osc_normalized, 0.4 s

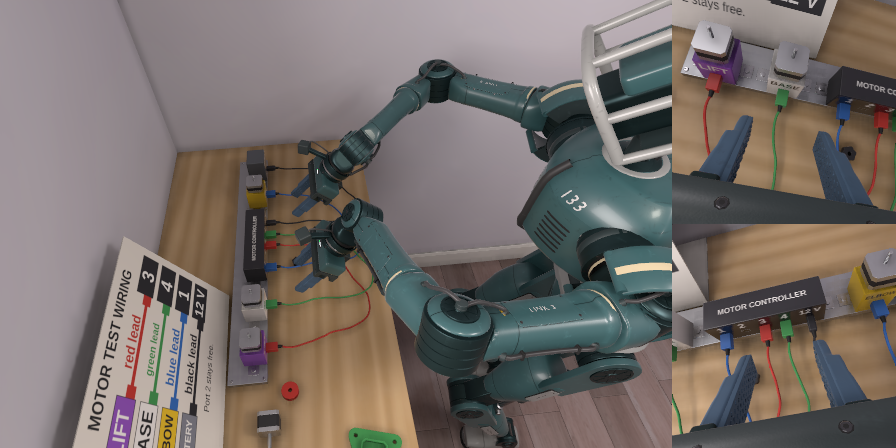R 634 -103 152, 66 14 -74, 21 -98 0, 53. L 593 97 151, 59 11 -80, 20 -98 1, 56. Base. Camera 446 596 936, 9 -63 -77, -99 -11 -2

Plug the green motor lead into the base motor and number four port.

[-0.154, -0.026, 0.171, 0.000, 0.000, 0.000, -0.09, -0.146, -0.033, 0.171, 0.000, 0.000, 0.000, -0.09, 0.000, 0.000, 0.000]
